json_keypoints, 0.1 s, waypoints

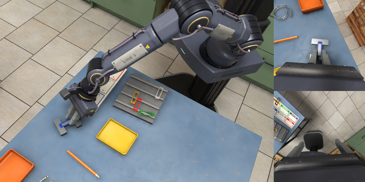R 422 -173 287, 0 0 -100, 0 -100 0, 110. L 707 258 29, 48 13 -86, 27 -96 0, 16. Camera 701 684 811, -27 -50 -82, -94 32 11
{"right": {"points": [422.4, -172.6, 407.0, 422.1, -107.7, 287.0, 422.2, -237.7, 287.1]}, "left": {"points": [649.3, 241.8, 132.5, 712.3, 240.4, 28.8, 702.6, 275.3, 28.8]}}

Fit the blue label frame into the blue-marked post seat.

{"right": {"points": [423.0, -172.0, 406.7, 422.9, -107.1, 286.6, 422.9, -237.1, 286.7]}, "left": {"points": [649.9, 242.1, 142.1, 711.7, 241.9, 37.9, 703.1, 273.6, 37.9]}}
